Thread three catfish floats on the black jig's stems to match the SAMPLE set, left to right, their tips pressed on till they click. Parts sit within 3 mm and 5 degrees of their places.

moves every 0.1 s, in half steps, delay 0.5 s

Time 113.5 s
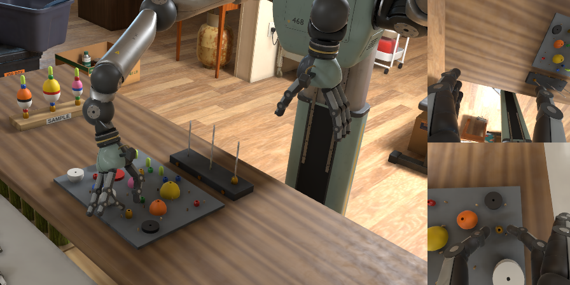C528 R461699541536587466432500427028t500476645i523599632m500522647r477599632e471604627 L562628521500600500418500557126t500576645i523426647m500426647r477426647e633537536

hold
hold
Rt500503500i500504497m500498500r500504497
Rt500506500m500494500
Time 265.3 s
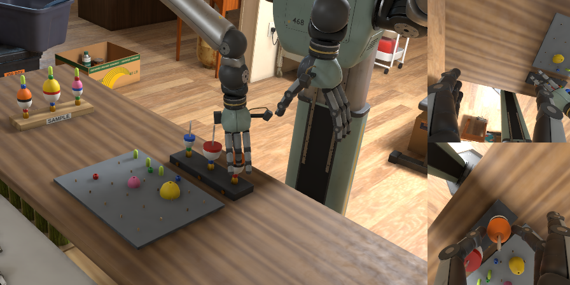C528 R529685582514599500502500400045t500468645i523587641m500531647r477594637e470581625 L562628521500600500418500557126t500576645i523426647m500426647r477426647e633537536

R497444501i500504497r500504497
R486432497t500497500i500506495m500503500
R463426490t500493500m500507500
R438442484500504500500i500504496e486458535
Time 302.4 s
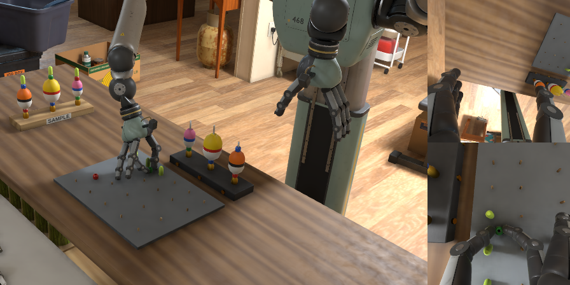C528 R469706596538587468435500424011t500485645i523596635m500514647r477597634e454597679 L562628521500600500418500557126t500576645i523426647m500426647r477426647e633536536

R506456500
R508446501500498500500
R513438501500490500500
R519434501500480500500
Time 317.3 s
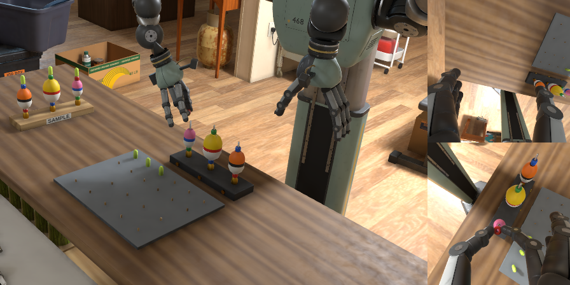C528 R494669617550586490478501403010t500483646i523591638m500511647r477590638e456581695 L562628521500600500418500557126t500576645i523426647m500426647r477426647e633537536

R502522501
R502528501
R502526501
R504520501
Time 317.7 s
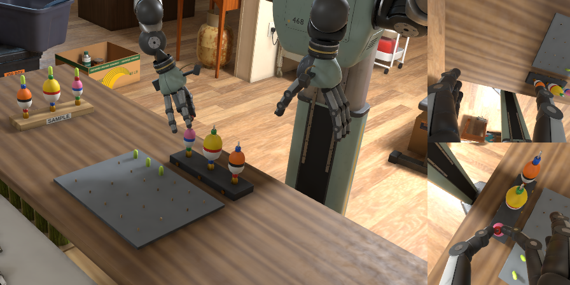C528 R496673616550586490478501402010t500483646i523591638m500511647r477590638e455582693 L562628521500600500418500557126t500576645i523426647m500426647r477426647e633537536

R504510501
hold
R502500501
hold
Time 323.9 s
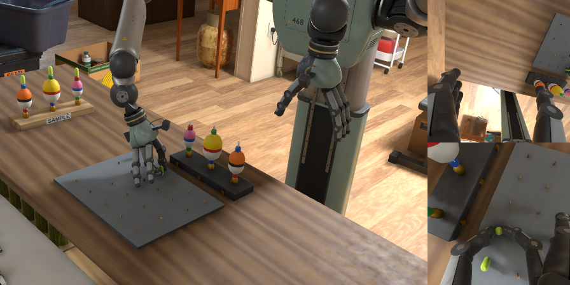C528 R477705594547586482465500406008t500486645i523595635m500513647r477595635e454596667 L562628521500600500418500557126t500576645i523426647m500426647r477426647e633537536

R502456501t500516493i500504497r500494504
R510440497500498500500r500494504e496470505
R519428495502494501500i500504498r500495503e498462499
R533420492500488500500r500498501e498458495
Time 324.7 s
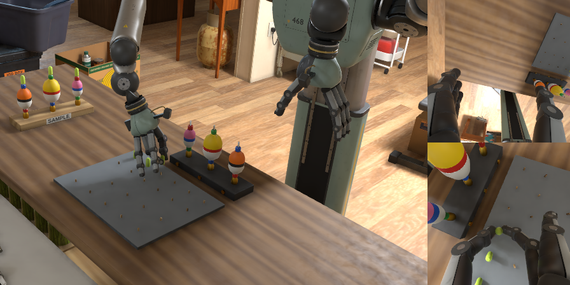C528 R478694594547587483466500406007t500487645i523585642m500512647r477585642e454592670 L562628521500600500418500557126t500576645i523426647m500426647r477426647e633537536

R570434480500474500500i500498501r500498501
R579452480500476500500i500495503r500497501
R587472481501482498500e515482441
R590486480501488498500e514492443
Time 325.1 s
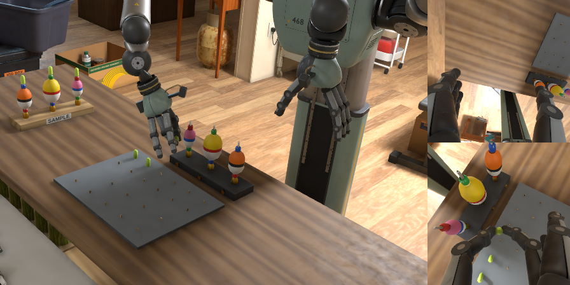C528 R488677591549587489480500402007t500487645i523589640m500512647r477583643e454583668 L562628521500600500418500557126t500576645i523426647m500426647r477426647e633537536

R583494481r500498501
R571498485
R556498488
R537498493
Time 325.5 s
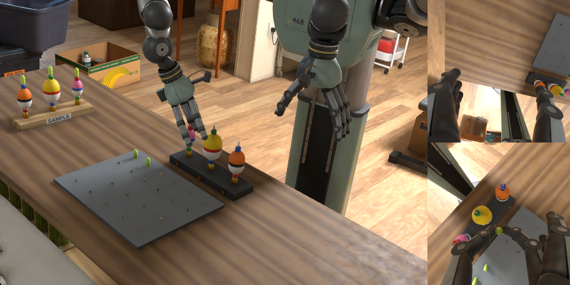C528 R504666587550587499498500400007t500487645i523585642m500512647r477580644e455577660 L562628521500600500418500557126t500576645i523426647m500426647r477426647e633537536

R523498496
R511498500
R504500501
hold
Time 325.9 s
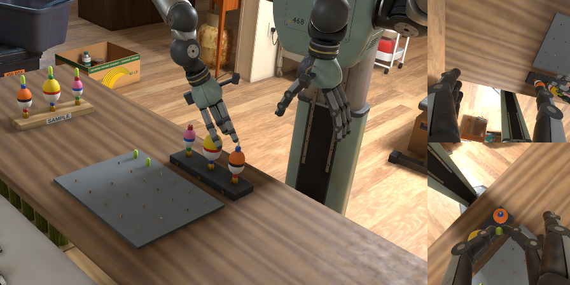C528 R520665583550587501501501400007t500487645i523583644m500512647r477578645e458577649 L562628521500600500418500557126t500576645i523426647m500426647r477426647e633537536

hold
hold
hold
hold
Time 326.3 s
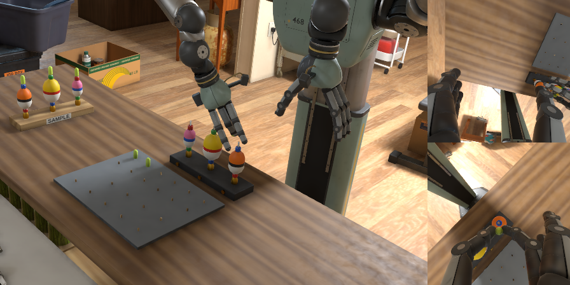C528 R525665582550587501501501400007t500487645i523582644m500512647r477578645e459578646 L562628521500600500418500557126t500576645i523426647m500426647r477426647e633537536

R499500502
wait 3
R512500503497500501500
R520504504496500500500
R522508504496500500500
R517512505496500500500
R511512504
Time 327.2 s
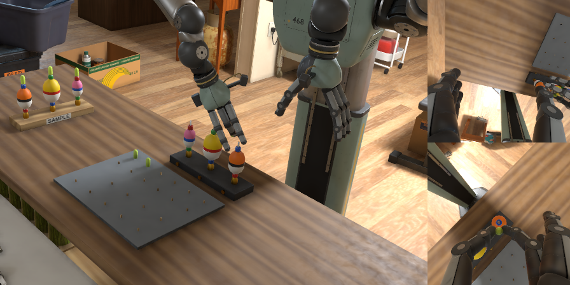C528 R524665582550586501501501400007t500487645i523582644m500512647r477578645e459578646 L562628521500600500418500557126t500576645i523426647m500426647r477426647e633537536

R503512503
R501514503
R502514501
R502514501e503504493
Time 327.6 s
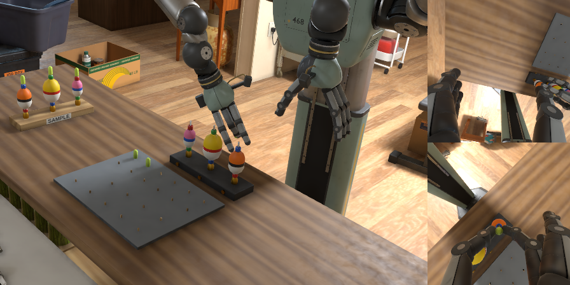C528 R527666582550587499501498400007t500487645i523582644m500512647r477578645e459579646 L562628521500600500418500557126t500576645i523426647m500426647r477426647e633537536

R501514503e500500494
R501512503
R501512503
R501514503
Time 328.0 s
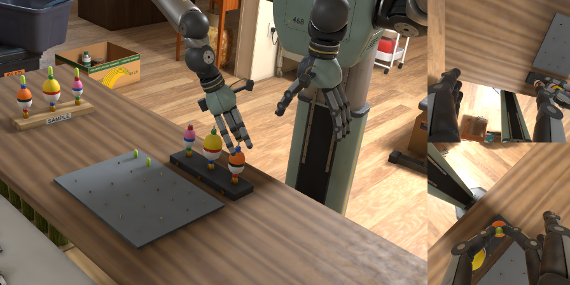C528 R528669582550587498501497400007t500487645i523582644m500512647r477578645e459581646 L562628521500600500418500557126t500576645i523426647m500426647r477426647e633537536

R501516503
R501516503
hold
R501508503
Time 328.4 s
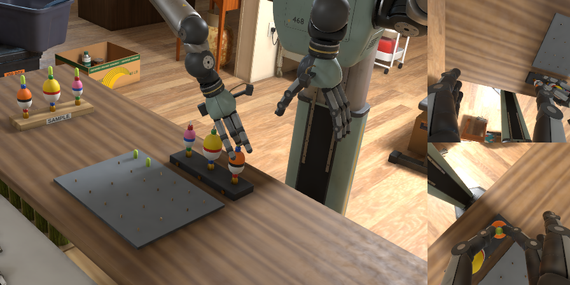C528 R528672582550587498501497400006t500487645i523582644m500512647r477578645e459582645 L562628521500600500418500557126t500576645i523426647m500426647r477426647e633536536

R501500503
R501494503
R501492503
R501492503
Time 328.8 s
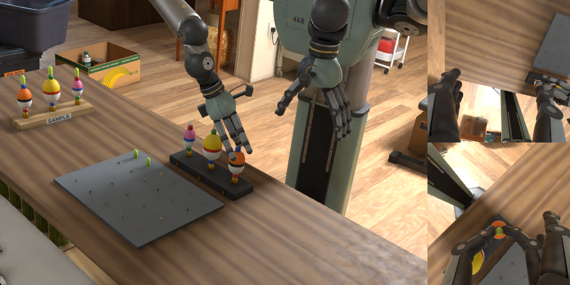C528 R528673582550586498502496400006t500488645i523582644m500512647r477578645e459582645 L562628521500600500418500557126t500576645i523426647m500426647r477426647e633537536

hold
hold
hold
Rt500512495m500481491
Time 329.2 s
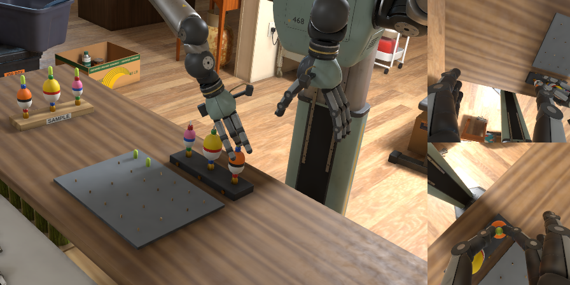C528 R528672582550587498501497400007t500487645i523582644m500512647r477578645e459582645 L562628521500600500418500557126t500576645i523426647m500426647r477426647e633537536

Rt500504499m500493498
Rt500499500m500501500
hold
Rt500499499
Rm500500499
Rt500497499m500502499
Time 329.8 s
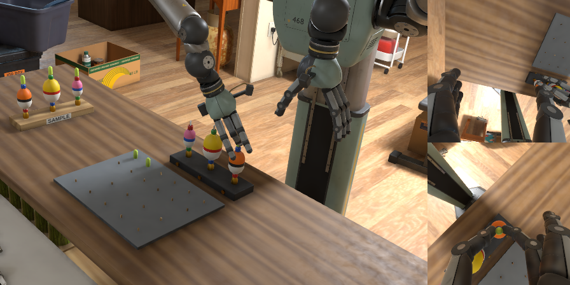C528 R528672582550587498501497400007t500487645i523582644m500512647r477578645e459582645 L562628521500600500418500557126t500576645i523426647m500426647r477426647e633537536

Rt500494500i500507496m500505499r500508496
Rt500495500i500511493r500514492
Rt500497500i500511493m500502500r500517490
R501496503i500510493r500513491
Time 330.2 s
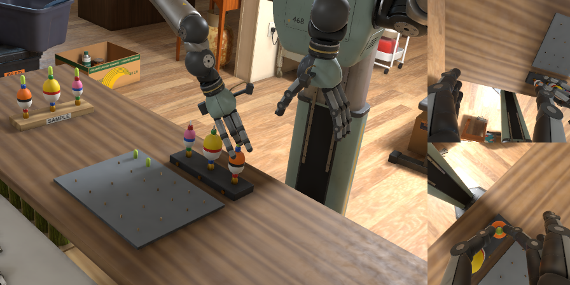C528 R528671582550587498501497400011t500485645i523582644m500514648r477578645e459582646 L562628521500600500418500557126t500576645i523426647m500426647r477426647e633536536

R499486502i500509493r500511492
R497474503t500499500i500507494m500501500r500508493
R484462509r500506495
R464458516i500504496
R437466524500504500500
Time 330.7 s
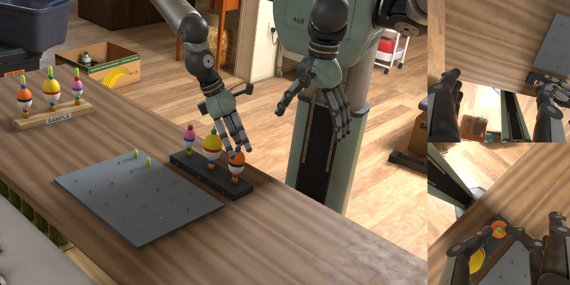C528 R528671582550587498501497400020t500481645i523591638m500518647r477589639e459582645 L562628521500600500418500557126t500576645i523426647m500426647r477426647e633537536

R416484533502508501500i500503498r500501499e483486564
R404500535503514499500e486492568
R402510536503516499500i500504496e489502565
R404522537502518501500i500503497e490508563
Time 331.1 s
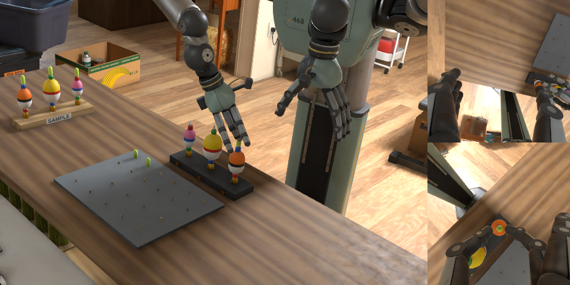C528 R527667583550587498501497400021t500480645i523598633m500519647r477600631e458579648 L562628521500600500418500557126t500576645i523426647m500426647r477426647e633537536

R408530537502518501500
R411540534502518501500
R418548532502518501500
R421560531504518501500
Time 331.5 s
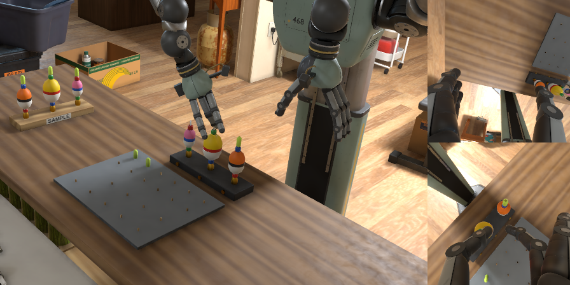C528 R510662589550586495495497400022t500480645i523599632m500519647r477602629e455576662 L562628521500600500418500557126t500576645i523426647m500426647r477426647e633537536

R426566529502518501500
R437566524502516501500
R446564522501512503500e500520496
R461558517501508503500e501516487
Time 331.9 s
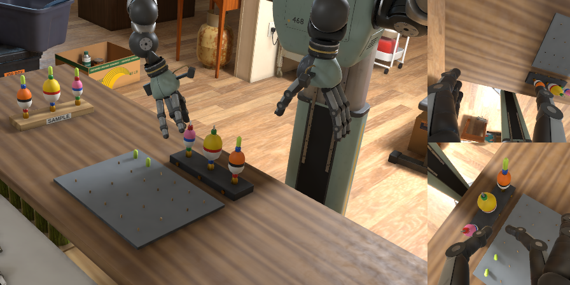C528 R489669596550586489481498402022t500480645i523602629m500519647r477602629e454579675 L562628521500600500418500557126t500576645i523426647m500426647r477426647e633537536

R477548510
R489536506
R497522503
hold
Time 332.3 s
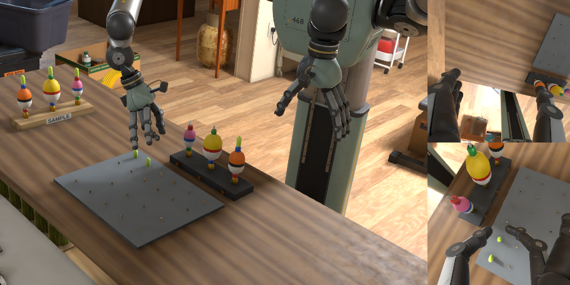C528 R473683602548586484469500405022t500480645i523602629m500519647r477602629e453585679 L562628521500600500418500557126t500576645i523426647m500426647r477426647e633537536

hold
hold
R502498501500502500500
R504500501
